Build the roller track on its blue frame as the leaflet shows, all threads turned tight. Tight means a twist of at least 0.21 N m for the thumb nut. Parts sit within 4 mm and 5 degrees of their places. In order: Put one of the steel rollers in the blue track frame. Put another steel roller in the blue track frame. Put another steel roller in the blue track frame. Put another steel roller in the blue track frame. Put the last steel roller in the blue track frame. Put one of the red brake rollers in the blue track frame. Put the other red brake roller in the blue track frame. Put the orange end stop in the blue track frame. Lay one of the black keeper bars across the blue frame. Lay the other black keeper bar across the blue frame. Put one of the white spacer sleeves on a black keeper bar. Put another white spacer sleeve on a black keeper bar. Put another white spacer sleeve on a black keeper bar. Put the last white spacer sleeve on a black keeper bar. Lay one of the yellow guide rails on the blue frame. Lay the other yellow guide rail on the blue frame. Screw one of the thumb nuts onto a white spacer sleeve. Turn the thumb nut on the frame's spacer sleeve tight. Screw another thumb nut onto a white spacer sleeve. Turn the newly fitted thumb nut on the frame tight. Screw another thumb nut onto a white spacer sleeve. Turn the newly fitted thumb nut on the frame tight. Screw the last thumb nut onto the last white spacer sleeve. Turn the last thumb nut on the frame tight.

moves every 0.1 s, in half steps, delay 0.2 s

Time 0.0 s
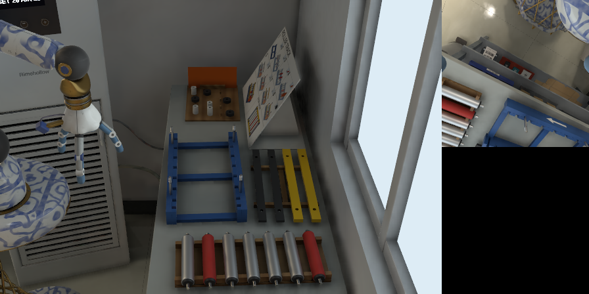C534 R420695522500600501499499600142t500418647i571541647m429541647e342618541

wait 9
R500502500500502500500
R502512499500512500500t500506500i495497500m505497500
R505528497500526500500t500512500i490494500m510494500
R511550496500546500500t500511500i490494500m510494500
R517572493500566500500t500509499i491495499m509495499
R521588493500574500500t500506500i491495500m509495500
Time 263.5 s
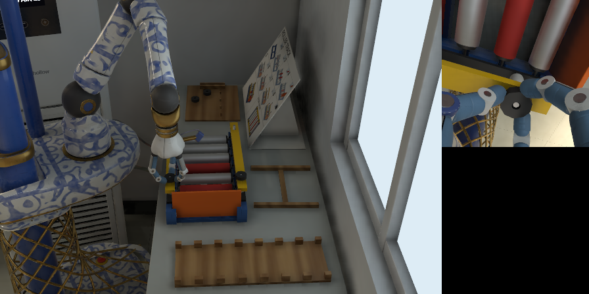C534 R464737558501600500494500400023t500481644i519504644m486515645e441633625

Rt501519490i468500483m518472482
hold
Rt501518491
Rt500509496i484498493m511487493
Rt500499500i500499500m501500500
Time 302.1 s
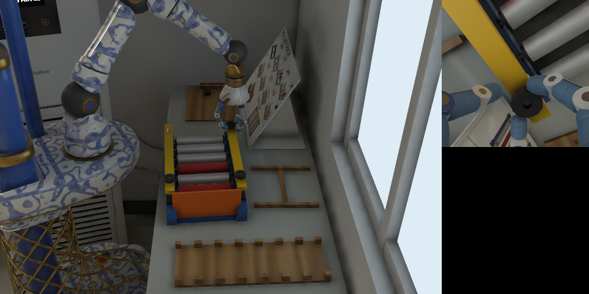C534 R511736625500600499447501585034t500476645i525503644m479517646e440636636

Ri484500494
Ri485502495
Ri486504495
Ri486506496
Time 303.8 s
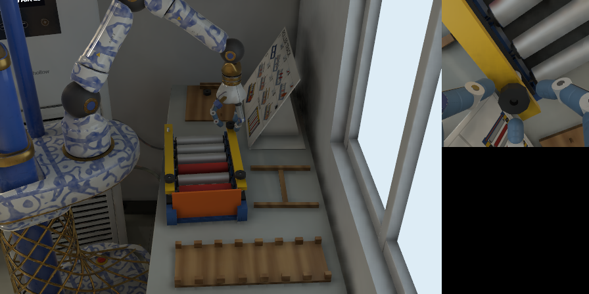C534 R508736627500600500447500585048t500468646i527516646m472516646e437634636

R499500494500502500500t500511500i490494500m510494500
Rt500506500i496497500m505497500
R502500499500504500500t500507498i491494496m510495496
R500500500500508500500t500515492i480488488m520488488
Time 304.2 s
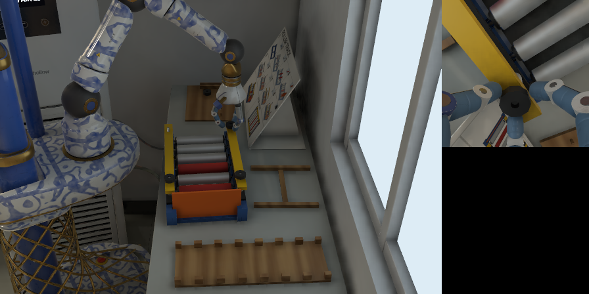C534 R508736626500600500448500585028t500478646i519511647m480511647e437634636

R500500500500518500500t500522488i471483480m529483480
R500500500500530500500t500521488i471484481m527483481
R500498500500556500500e498508520
R500498500500586500500i472486482
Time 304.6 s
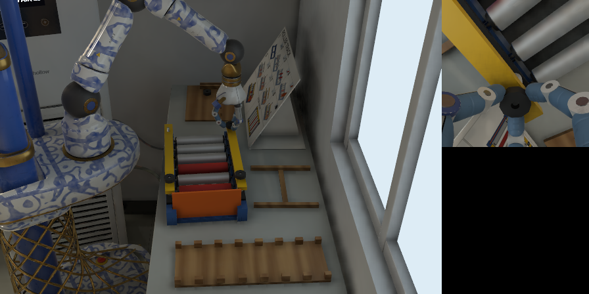C534 R508736626500600500459500591024t500481645i518509645m483511646e437634637

R500498500500604500500
R502498499500608500500e498518536
R502498499500608500500
R500500500498608501500
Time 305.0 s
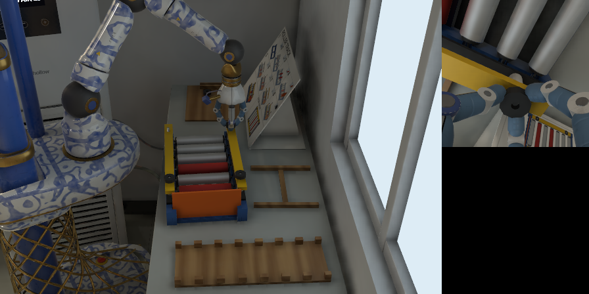C534 R508736626500600500516500599024t500481645i518510646m483511646e437637643

R499500498498610501500e501524538
R501500497500610500500
R501500497500610500500e501530538
R501500497500608500500
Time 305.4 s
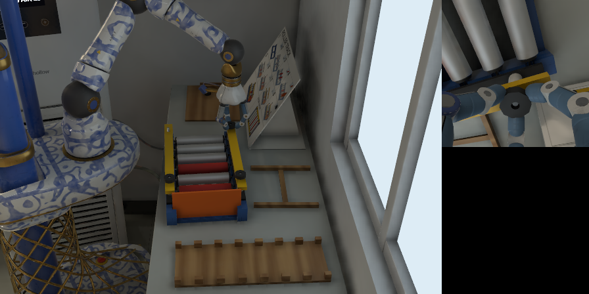C534 R508736626500600500581500558024t500481645i518510645m483511646e437642651

R499500498498608501500t500520489i472485481m525482482
R499500498500610500500e504534535
R498500497500610500500
R498500497498608501500
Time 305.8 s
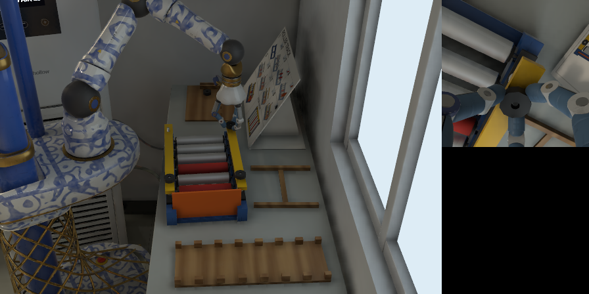C534 R508736626501600500599499484024t500481645i518510645m483511645e437648658

R498500497499608503500e507538528
R498500497499610503500
R498500497500610500500
R498500497500610500500e505536525
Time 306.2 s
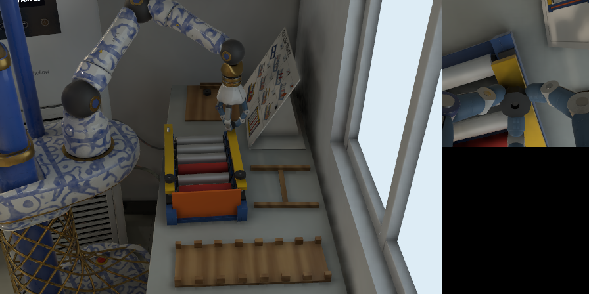C534 R508736626500600500558500419024t500480645i518510645m483511645e438656664

R496500498498610501500i472487482
R496500498498608501500
R496500498500578500500e505526513
R499500498501536502500
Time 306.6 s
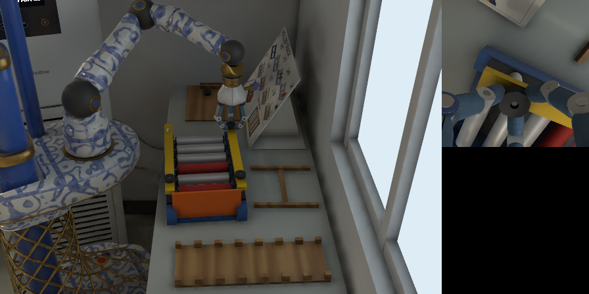C534 R509736626501600500483500401024t500480645i517510645m483510645e439663668

hold
hold
R499500498500498500500t500519490i475487485m523484485
R499500498500494500500t500509496i488494494m511492494
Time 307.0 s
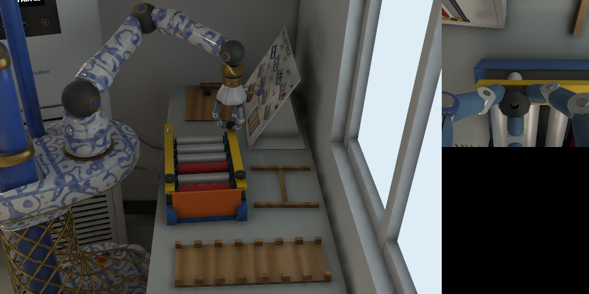C534 R509736626500600500459500409024t500480645i517510645m483510645e440665669

R499500498500482500500t500499500i500500501m501500500
R499500498500468500500i501501500m500501500
R498500501500440500500t500499500i501501500m500502500
R498500501500412500500t500499499i501501499m499502499e495474487
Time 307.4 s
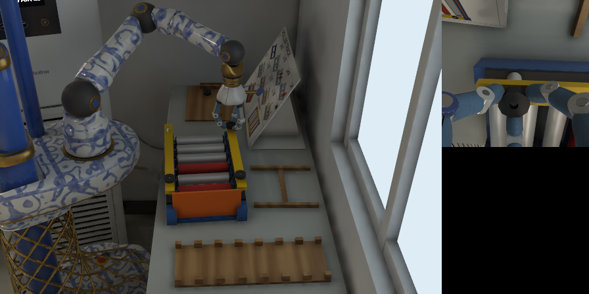C534 R509736626501600500467500406027t500478646i518510646m481510646e439663668

R500500500500398500500t500498500i502501500m498502500
R500500500500396500500m498501500e495470480
R500498500502396499500t500499500i502501500m498501500
R500498500502396499500t500499500i502501500m498501500e496468477
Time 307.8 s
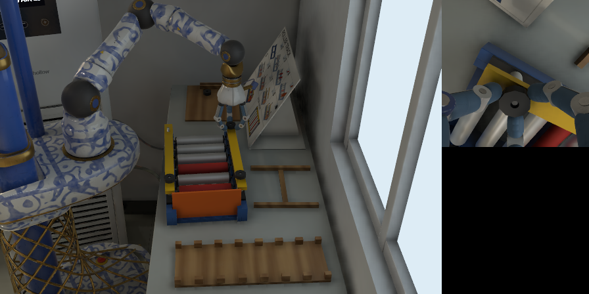C534 R508736626500600500537500407032t500475646i520512646m480512646e438657665

R500498500500396500500i502501500
R500498500500396500500t500498501i502501501m498501501
R500498500500396500500e495468471
R500498500502396499500
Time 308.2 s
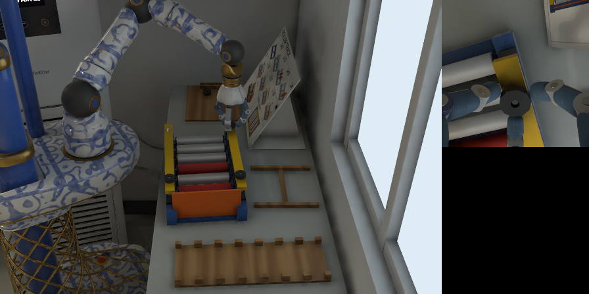C534 R508736626500600500586500449035t500475646i522513646m478513646e438650659

R500498500502396499500i501500500e498474471
R502498499500396500500
R500500500500396500500
R500498500500396500500
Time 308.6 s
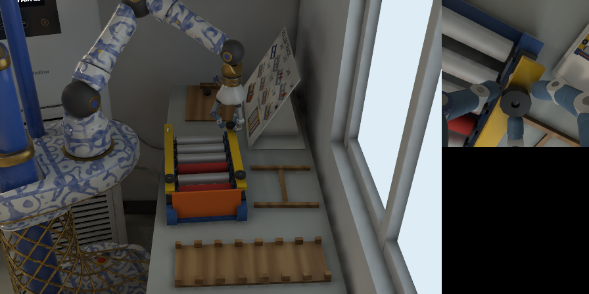C534 R508736626500600500598500522038t500473646i523514646m477513646e437644653

R500498500500398500500e498476469
R501498502500398500500
R500500500500396500500e501482469
R499498498502396499500
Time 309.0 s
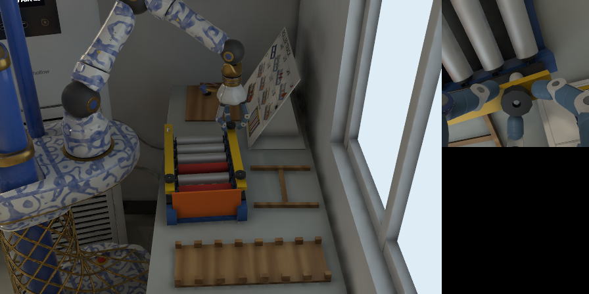C534 R508736626500600500557500582038t500473646i524514646m477513646e437639646

R500498500502396499500
R502498499499404498500e500486472
R500500500500438500500
R498500501500476500500
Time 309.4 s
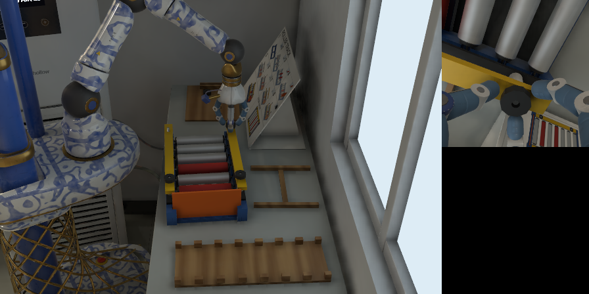C534 R508736626500600500485500599038t500473646i524514646m477513646e437635639

hold
hold
R500500500500502500500t500505500i496498500m505497500
R500502500t500510500i491495500m508495500
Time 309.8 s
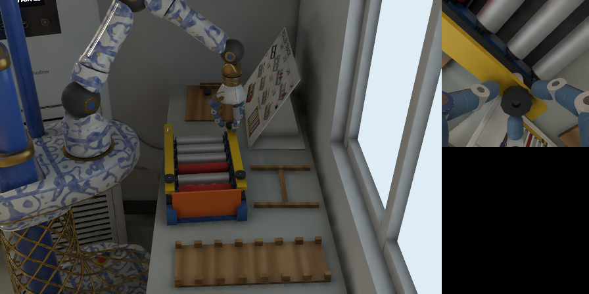C534 R508736626500600500467500594038t500473646i524514646m477513646e437635638

R498500501500506500500t500506498i492496497m508496497
R498500501500510500500t500513494i483490491m517490491
R500500500500520500500t500518489i476486484m525485483
R499498498500536500500t500516492i480489488m521488487
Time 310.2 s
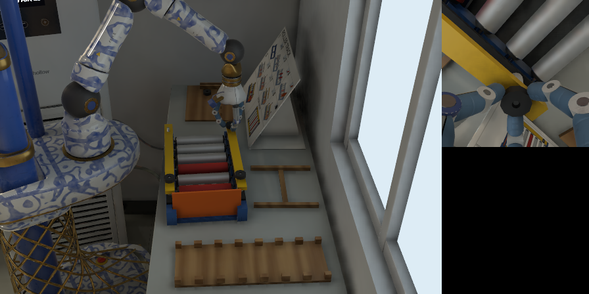C534 R508736626500600500471500596026t500479646i518510646m481511646e437635638

R499498498500564500500t500514493i482490490m519489489e500510523
R499498498500590500500
R500498500500602500500t500516492i479488488m521486487
R499498498500606500500t500518491i476487486m524484485e499522535
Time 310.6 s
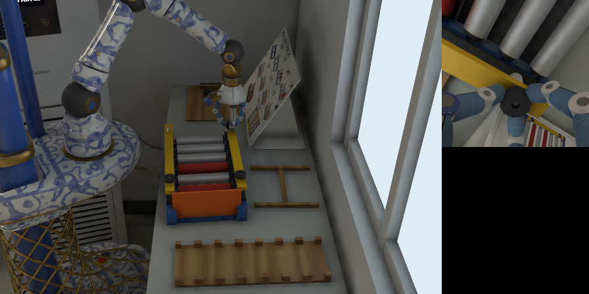C534 R508736626501600500504500600025t500480645i518510645m482511645e437637642

R499498498500606500500t500520489i474485483m526483482
R497498499500604500500
R499500498501604502500e502526536
R499500498499604503500
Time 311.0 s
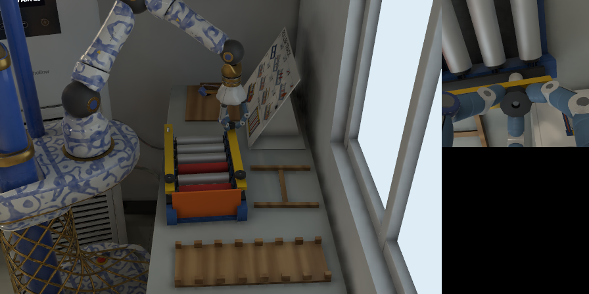C534 R508736626501600500572500570024t500480645i518510645m483511645e437641649

R499498498498604501500
R499500498500604500500e501530534
R499500498500606500500
R499500498498606501500
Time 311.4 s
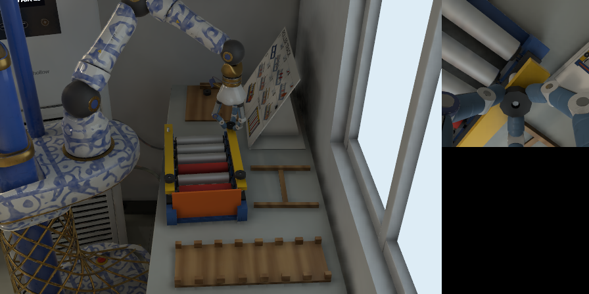C534 R508736626501600500600499493024t500480645i518510645m483511645e437647656

R499500498498604501500e503534530
R499500498500604500500i474486483m524482482
R499500498500604500500e504536528
R499500498500604500500
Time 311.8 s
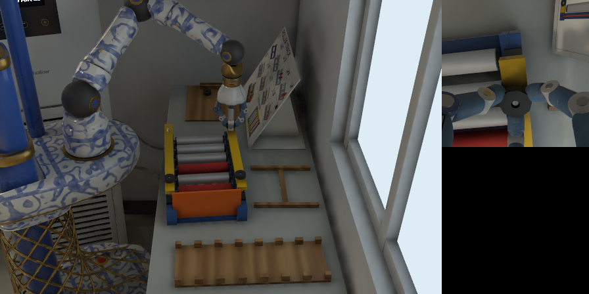C534 R508736626500600500574499433024t500480645i518509645m483511645e438654663

R499500498498606501500
R499500498498606501500e506536522
R499500498498604501500
R499500498500598500500e505534518
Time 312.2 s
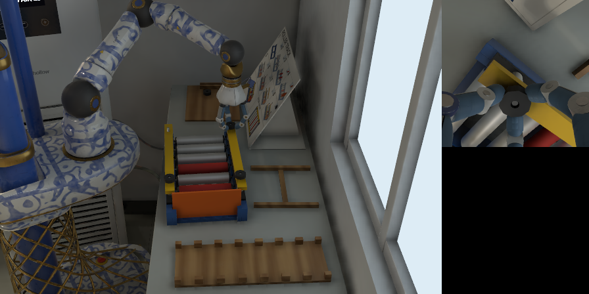C534 R508736626500600500498500400024t500479645i518509645m483509645e439661667

R499500498500564500500
hold
hold
Rt500516492i482490490m518487489
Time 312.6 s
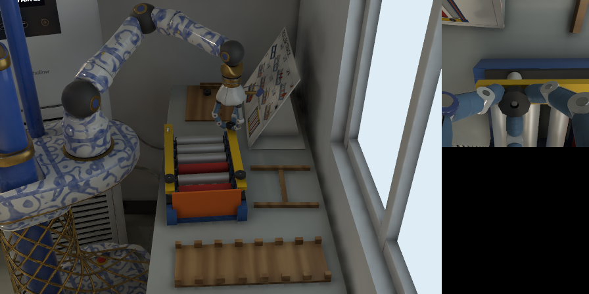C534 R508736626501600500453500412024t500479645i517509645m482509645e439665670

Rt500512494i486493493m514490492
R499500498500498500500t500504498i495497498m505497498
R500500500500494500500t500500499i500501500m500501500
R500500500500484500500t500499500i501501500m500501500
R500500500500468500500t500499500i501501500m499501500
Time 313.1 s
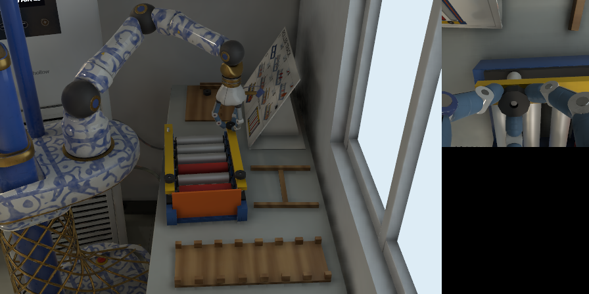C534 R508736626501600500455500411027t500478645i518510645m481509646e439665670

R500498500500434500500t500498500i502501500m499501500
R500498500500404500500e496472484
R500498500500388500500
R500500500500386500500e495466480
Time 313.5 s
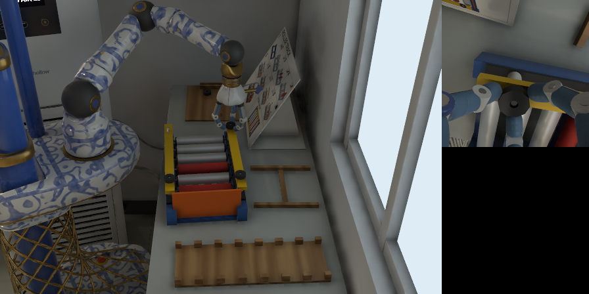C534 R508736626500600500507500400031t500475645i520512645m480511646e439661667

R500498500502386499500i502501500m498502500
R500498500502386499500t500499501i502501501e497466474
R500498500500384500500i502501501
R500500500500384500500t500498501i502501501m498501501
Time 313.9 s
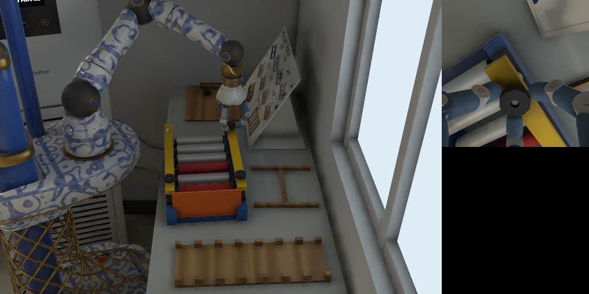C534 R508736626501600500578499438034t500474646i522513646m478512646e438653662

R500498500500386500500m498501501e497466467
R500498500500386500500
R501498502500386500500e497470467
R500498500500386500500m500501500
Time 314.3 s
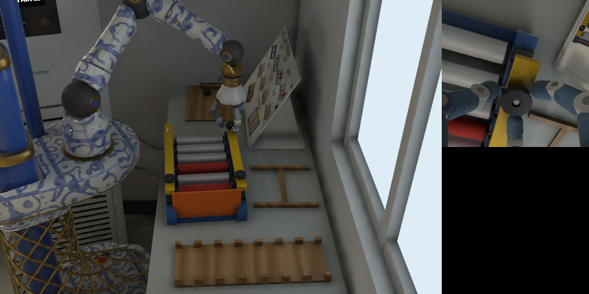C534 R508736626500600500600500505038t500473646i523513646m476513647e437646655

R500498500500386500500e499474466
R500498500500386500500
R500500500500386500500
R500500500500394500500e502478467
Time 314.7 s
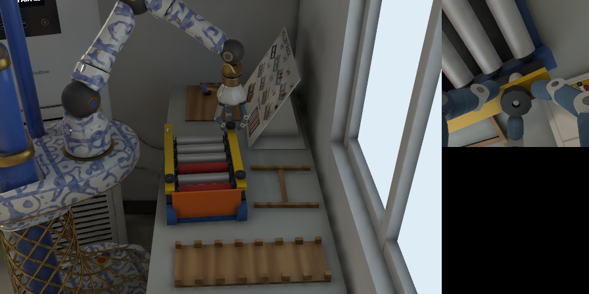C534 R508736626500600500555500583038t500473646i523513646m477514647e437640648

R500498500500432500500
R501498502500474500500
R500500500
R500500500500500500500
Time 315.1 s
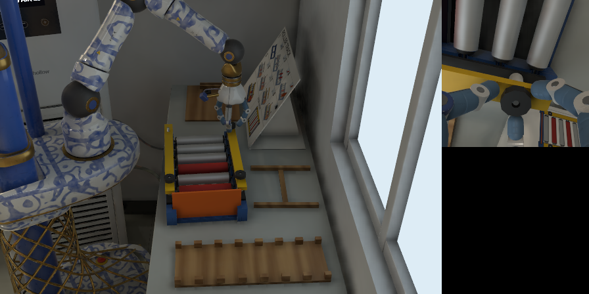C534 R508736626500600500518500598038t500473646i523513646m477514647e437637643

Rt500502500i498499500m502498500
R500500500t500508500i493496500m507495500
R499502498t500502499i497498499m503498499
R497502499500502500500t500510496i487493494m513493494
R500500500500504500500t500517492i478487487m522488487
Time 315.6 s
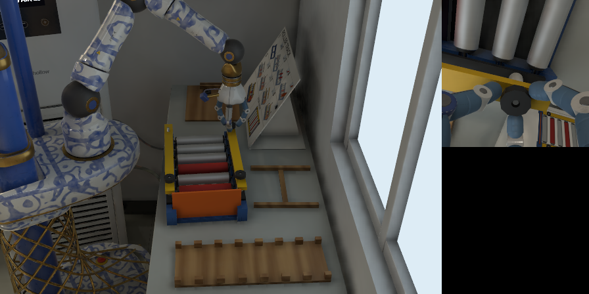C534 R508736626500600499518500598029t500478646i520511647m481511647e437637643

R500498500500508500500i480488489
R500498500500514500500t500514494m520489489
R500498500500530500500i480490490
R500498500500548500500m519488489e498510517
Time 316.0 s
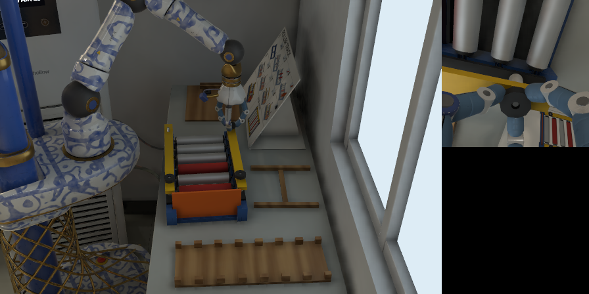C534 R508737626500600499523500597024t500480645i518509645m483511645e437637644

R499498498500556500500i480491489
R499498498500558500500
R499498498500558500500e500514521
R500498500500558500500t500515493i478490488m520487488
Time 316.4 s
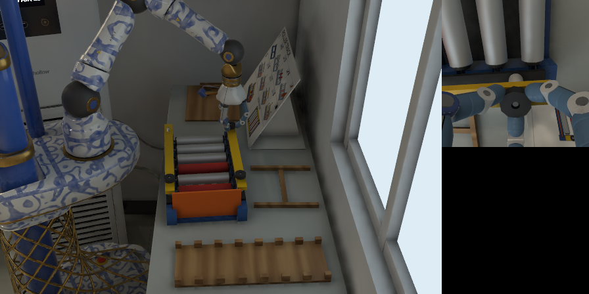C534 R508736626500600500557500582024t500480645i518509645m482511645e437639647

R500498500500558500500t500517491i475489485m523485485
R499500498500558500500t500516493i477490487m522486487
R499500498500556500500t500515493i478491488m520487488e500516521
R499498498500556500500t500513494i480491489m519488489
